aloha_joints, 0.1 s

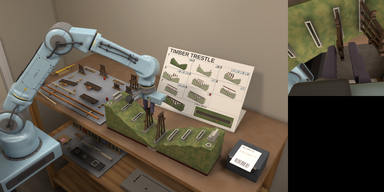R joints 42 33 -9 85 -15 74 -76, 433 -412 152, 0 1 -100, 6 -100 -1, 20. Torso joints 512. Base. Camera -320 -1016 851, 64 53 -55, 63 -78 -2
[0.738, 0.580, -0.155, 1.487, -0.254, 1.285, -1.334, 0.28, 0.512, 0.000, 0.000, 0.000]

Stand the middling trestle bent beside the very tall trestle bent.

[0.737, 0.575, -0.156, 1.479, -0.260, 1.301, -1.337, 0.28, 0.512, 0.000, 0.000, 0.000]
